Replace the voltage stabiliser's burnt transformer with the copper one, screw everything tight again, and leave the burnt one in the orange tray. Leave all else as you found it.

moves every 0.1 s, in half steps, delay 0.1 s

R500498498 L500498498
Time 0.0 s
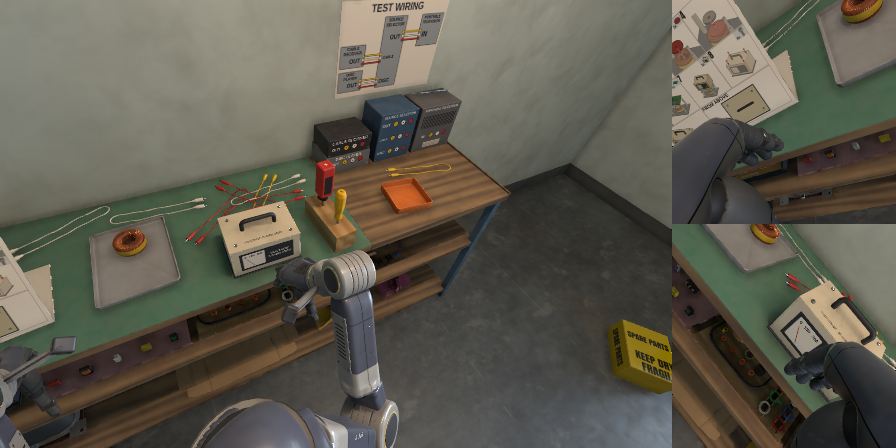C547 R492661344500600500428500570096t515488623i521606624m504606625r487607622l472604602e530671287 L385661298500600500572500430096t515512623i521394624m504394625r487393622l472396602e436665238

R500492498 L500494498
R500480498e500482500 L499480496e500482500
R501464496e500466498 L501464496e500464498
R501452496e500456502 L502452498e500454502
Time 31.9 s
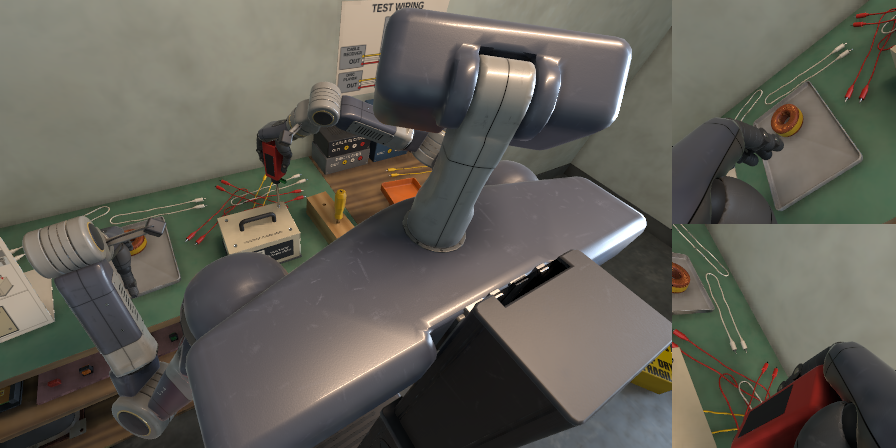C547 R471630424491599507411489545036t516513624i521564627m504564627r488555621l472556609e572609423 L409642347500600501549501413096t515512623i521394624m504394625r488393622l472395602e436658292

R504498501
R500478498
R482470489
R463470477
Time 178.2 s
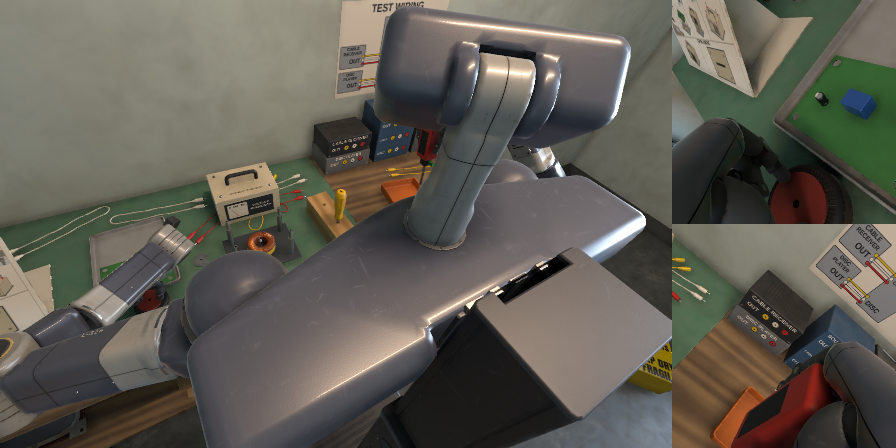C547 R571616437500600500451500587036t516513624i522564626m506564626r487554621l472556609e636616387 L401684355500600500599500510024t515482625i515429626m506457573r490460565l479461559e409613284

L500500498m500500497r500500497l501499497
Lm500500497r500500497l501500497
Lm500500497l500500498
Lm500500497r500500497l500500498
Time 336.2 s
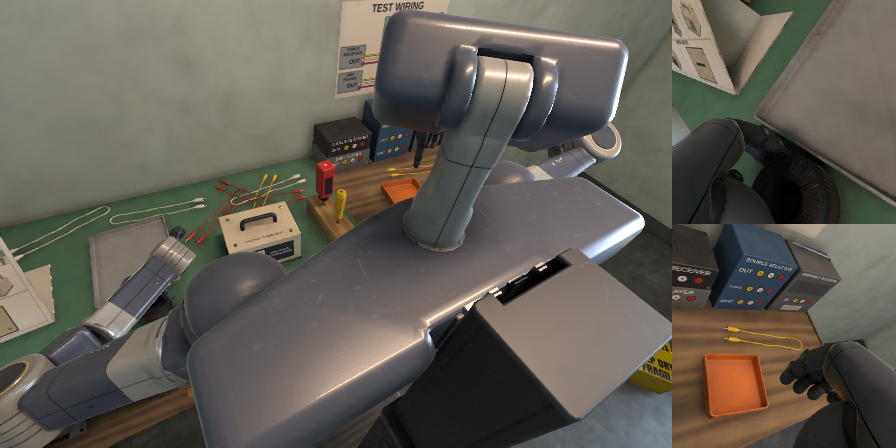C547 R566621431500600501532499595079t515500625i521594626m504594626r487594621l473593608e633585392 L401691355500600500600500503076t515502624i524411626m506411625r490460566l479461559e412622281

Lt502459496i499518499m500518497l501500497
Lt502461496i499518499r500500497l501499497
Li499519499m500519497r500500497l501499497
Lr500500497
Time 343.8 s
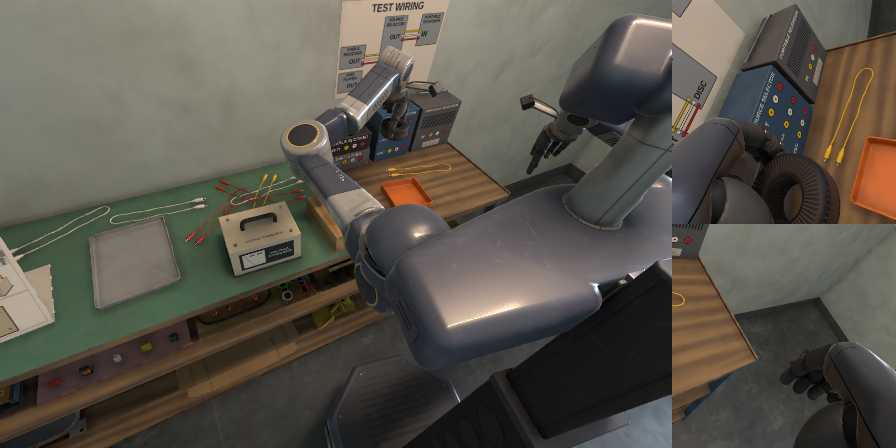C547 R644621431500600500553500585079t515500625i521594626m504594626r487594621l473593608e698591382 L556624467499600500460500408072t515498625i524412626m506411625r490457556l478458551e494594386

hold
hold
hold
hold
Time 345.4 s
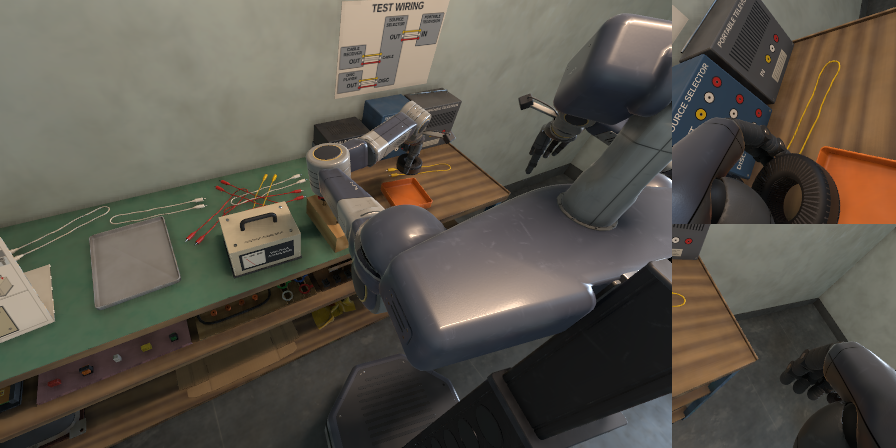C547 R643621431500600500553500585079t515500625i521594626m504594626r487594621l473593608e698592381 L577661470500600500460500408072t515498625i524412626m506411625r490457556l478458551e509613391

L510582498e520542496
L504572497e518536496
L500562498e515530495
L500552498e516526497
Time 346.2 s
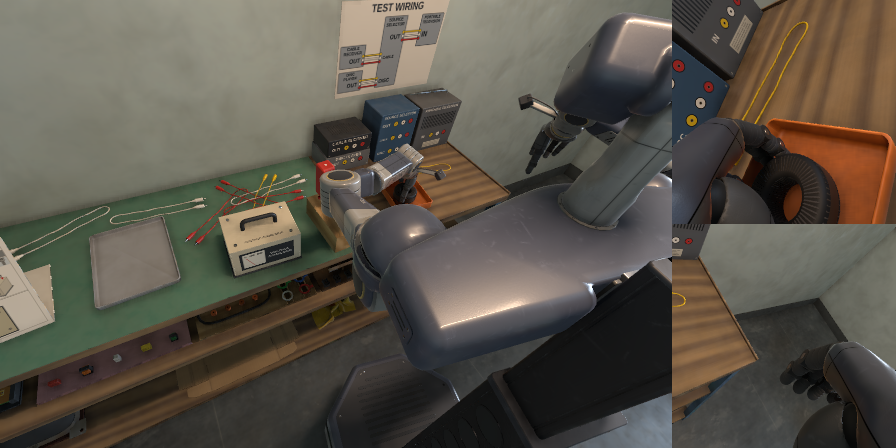C547 R643621431500600500553500585079t515500625i521594626m504594626r487594621l473593608e698592381 L579689470500600500460500408072t515498625i524412626m506411625r490457556l478458551e514624390

L500498498e504502499
Le504502501
hold
hold
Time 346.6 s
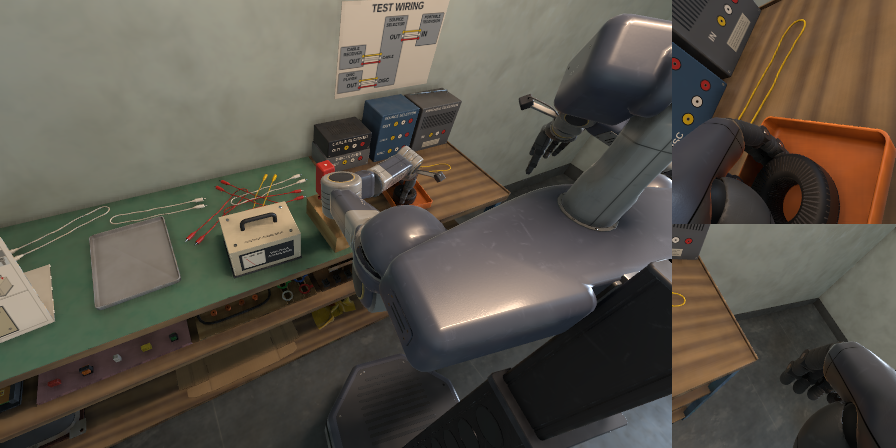C547 R643621431500600500553500585079t515500625i521594626m504594626r487594621l473593608e699592381 L579690470500600500460500408072t515499625i523412626m506411625r490457556l478458551e515624390

L500494498
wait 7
Lt502464496i499519499m500518497
L499498496t501483500i499509500m500509499
Lt500501500i500499500m500500501
Lt500501500i500498500m500498500
Lt500502500i500497500m500497500
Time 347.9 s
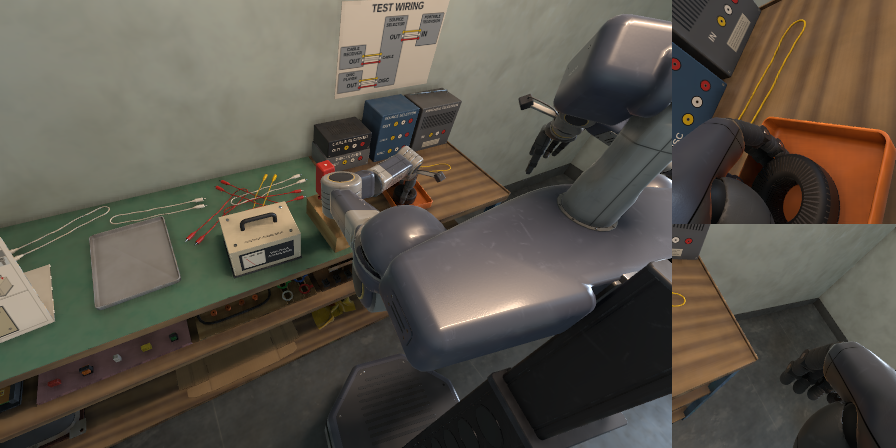C547 R643621431500600500553500585079t515500625i521594626m504594626r487594621l473593608e699592381 L579689470500600501460500408077t515501624i523410626m506409626r490457556l478458551e514624390

Lt500503500i500497500m500497499
Lt500505500i500494500m500493500r500502502l500501502
Lt500503500r500503504l500501503
Lt500501500i500496500r500503504l501502506
Lt500499500r500501506l500501504
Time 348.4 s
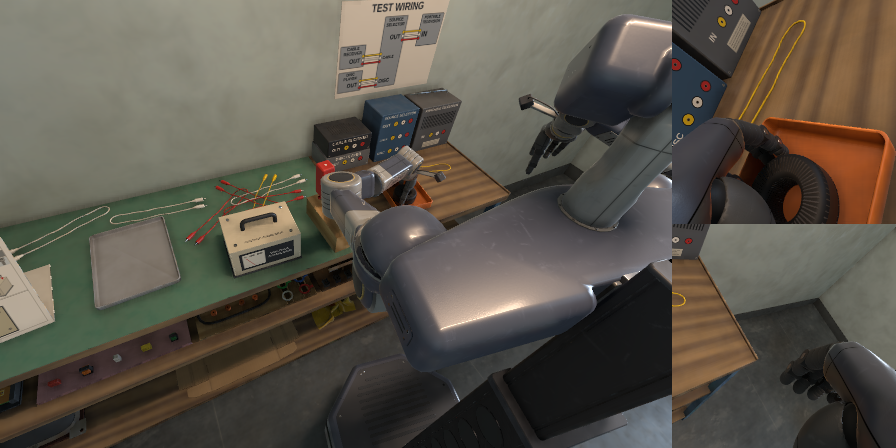C547 R643621431500600500553500585079t515500625i521594626m504594626r487594621l473593608e698592381 L579689470500600501460500408087t515506624i523404626m506403626r490459558l478459552e514624390

Ll500500502
Ll500500502
Lr500500502
Lt500501500i500498500m501498500r500500502
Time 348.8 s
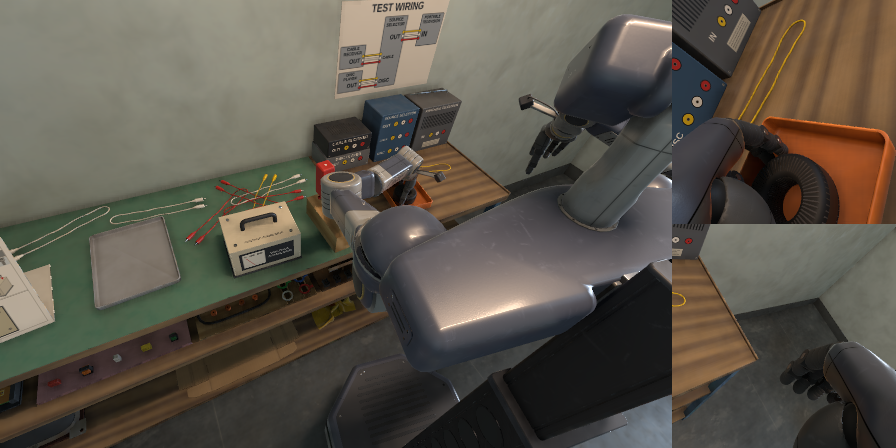C547 R643621431500600500553500585079t515500625i521594626m504594626r487594621l473593608e698592381 L579689470500600500460500408088t515505624i523402626m506402626r490460564l478460557e514625390

L498480498t500508499i501492499m501492500l500500502
L498452498
L497430496l501500501
L497420495l501501501
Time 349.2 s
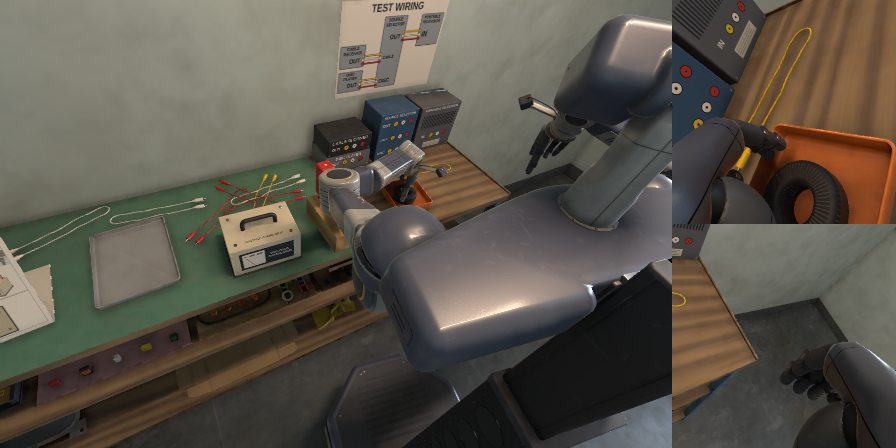C547 R643621431500600500553500585079t515500625i521594626m504594626r487594621l473593608e698592381 L579683470500600501460501408096t515512623i524395624m507395626r490460566l478460559e513623390

L491412494e481458506
L482408489e474454503
L471410487e469458498
L469414486e471464496
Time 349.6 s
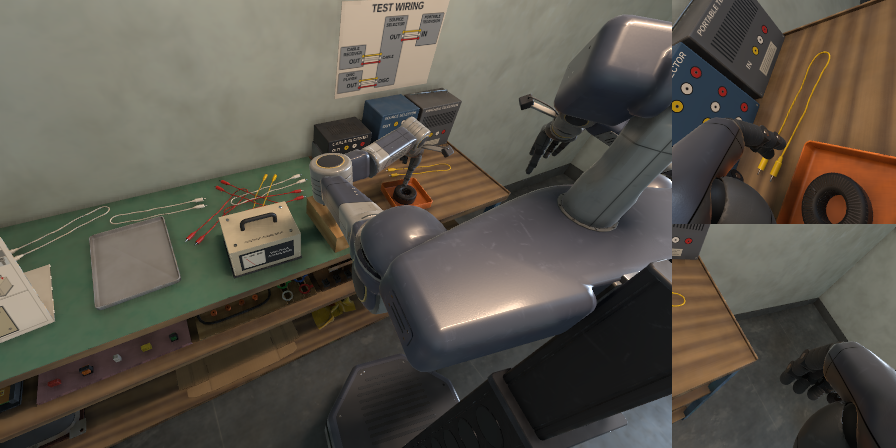C547 R643621431500600500553500585079t515500625i521594626m504594626r487594621l473593608e698592381 L576664469500600501461501408096t515512623i524395624m507394626r490460566l479461560e508614391

L473426487e477466497
L480444490e483470497
L486466493e492482500
L495484495e500498500
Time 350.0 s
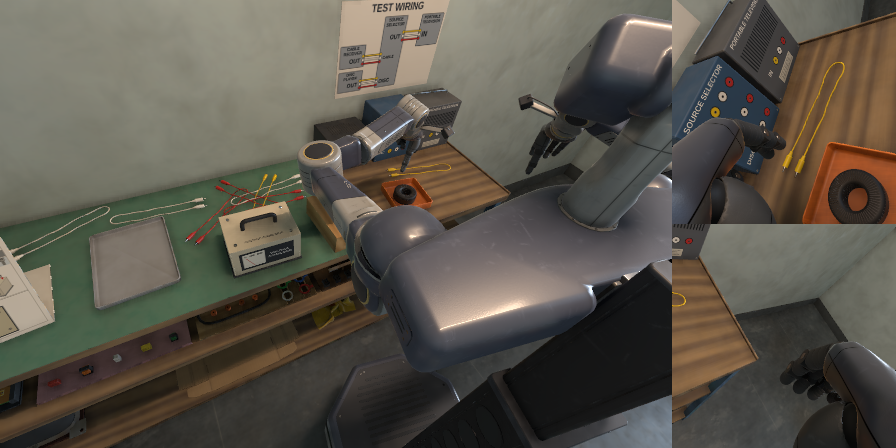C547 R643621431500600500553500585079t515500625i521594626m504594626r487594621l473593608e699592381 L571650467500600501461501408096t515512623i524395624m507394626r490460566l479461560e502606390

Le502504500
hold
hold
hold
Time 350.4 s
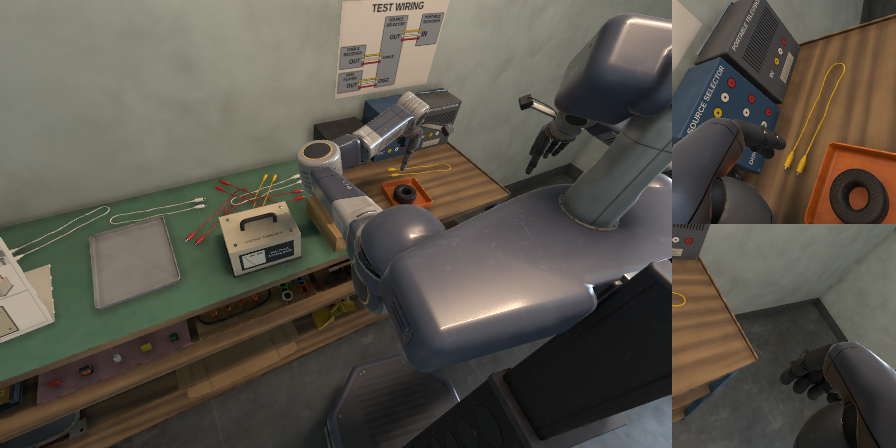C547 R643621431500600500553500585079t515500625i521594626m504594626r487594621l473593608e699592381 L571649466500600500460500408096t515512623i524395624m507394626r490460566l479461560e502606390

hold
L498498500
hold
hold
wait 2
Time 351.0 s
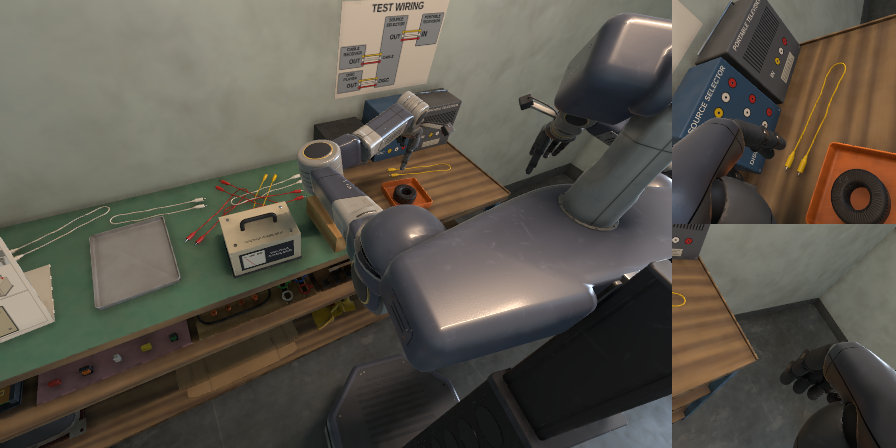C547 R643621431500600500553500585079t515500625i521594626m504594626r487594621l473593608e699592381 L571649467500600500460500408096t515512623i524395624m507394626r490460566l479461560e502606390

hold
hold
hold
hold
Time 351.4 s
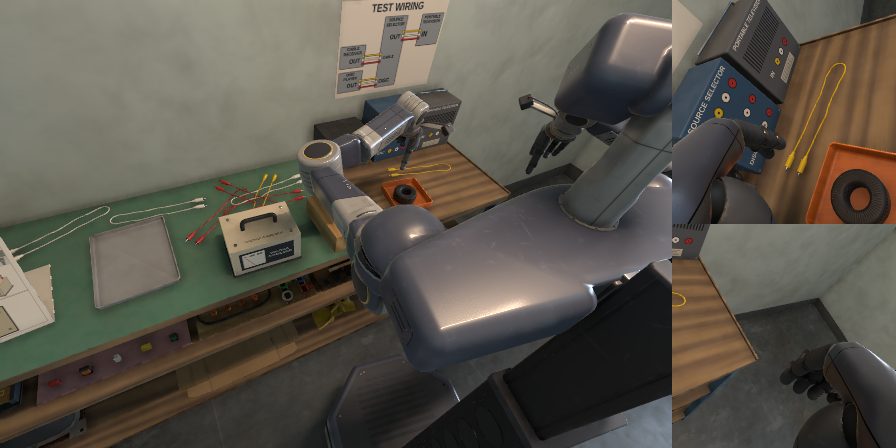C547 R643621431500600500553500585079t515500625i521594626m504594626r487594621l473593608e699592381 L571649467500600500460500408096t515512623i524395624m507394626r490460566l479461560e502606390

hold
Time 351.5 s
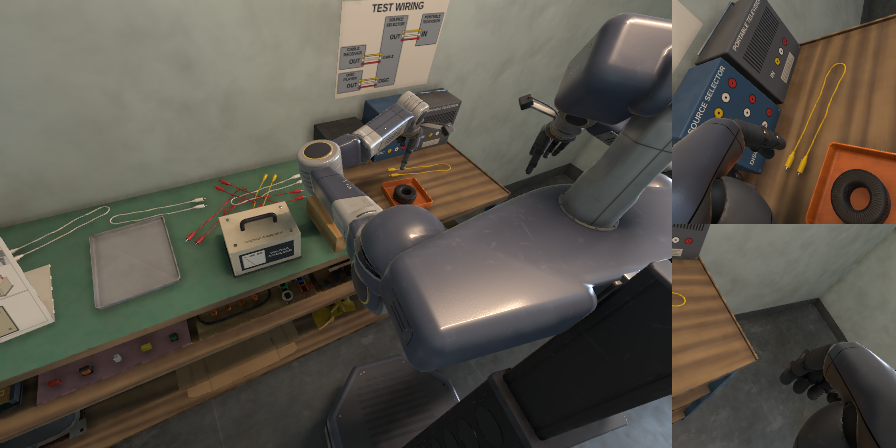C547 R643621431500600500553500585079t515500625i521594626m504594626r487594621l473593608e699592381 L571649467500600500460500408096t515512623i524395624m507394626r490460566l479461560e502606390

hold
hold
hold
hold
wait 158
done
